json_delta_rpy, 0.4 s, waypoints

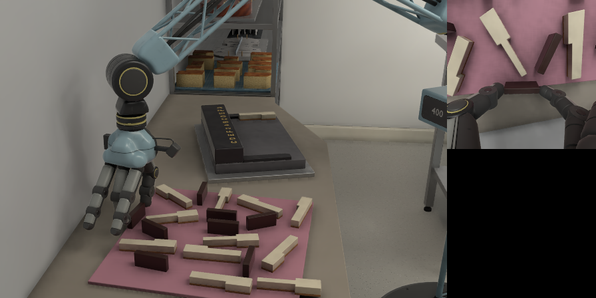R 883 -148 46, 3 3 -100, 70 72 5, 61, tips 0 -42 176, 30 126 155, 0 42 179, -30 126 155. Base. Camera 1117 880 610, -36 -85 -39, -92 39 0

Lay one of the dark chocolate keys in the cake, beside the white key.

{"arm": {"position": {"x": -1.5, "y": -1.5, "z": 23.2}, "rotation": {"roll": -0.1, "pitch": -0.2, "yaw": -0.5}, "grip": 0.30, "thumb": {"thumb_x": 0.0, "thumb_y": 4.9, "thumb_z": -0.7}, "index": {"index_x": 0.0, "index_y": 0.1, "index_z": -0.1}, "middle": {"middle_x": 0.0, "middle_y": -4.2, "middle_z": -0.5}, "ring": {"ring_x": 0.0, "ring_y": 0.1, "ring_z": -0.1}}}
